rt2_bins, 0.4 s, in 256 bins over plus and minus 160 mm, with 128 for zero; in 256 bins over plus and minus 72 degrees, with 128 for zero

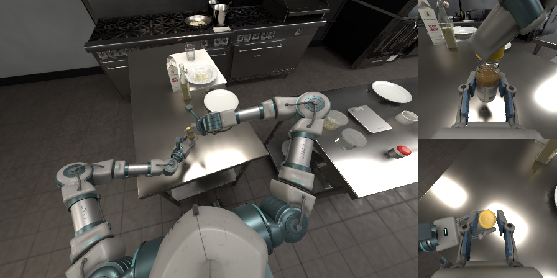R 511 -66 170, 55 38 -75, 56 -83 -1, 38. L 513 -65 89, 74 -64 -21, -66 -75 0, 41. Base. Head -18 58. Camera 76 -23 751, 50 -17 -85, -31 -95 0

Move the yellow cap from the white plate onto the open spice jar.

0 129 128 125 128 128 128 183 128 128 128 128 128 128 176 128 128 128 128 128
